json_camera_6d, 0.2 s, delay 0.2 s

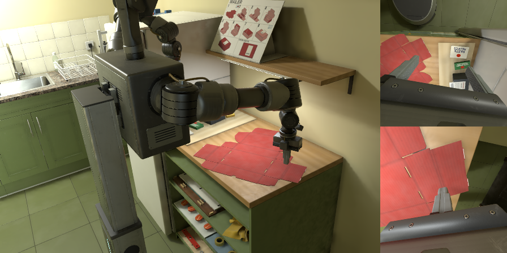R 419 150 1400, 8 90 44, 80 20 -57, 0. L -69 -185 1613, 9 90 43, -34 -38 86, 110. Base. Camera 843, -8 -90 -43
{"right": {"position": [0.419, 0.150, 1.400], "rotation": [0.597, -0.396, 0.698, 0.798, 0.203, -0.568], "gripper": 0.000}, "left": {"position": [-0.069, -0.185, 1.613], "rotation": [-0.938, 0.221, -0.268, -0.336, -0.384, 0.860], "gripper": 0.110}, "base": [0.000, 0.000, 0.000]}

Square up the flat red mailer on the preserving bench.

{"right": {"position": [0.419, 0.151, 1.400], "rotation": [0.598, -0.395, 0.698, 0.797, 0.201, -0.569], "gripper": 0.000}, "left": {"position": [-0.069, -0.185, 1.614], "rotation": [-0.938, 0.222, -0.268, -0.336, -0.383, 0.861], "gripper": 0.110}, "base": [0.012, 0.000, 0.071]}
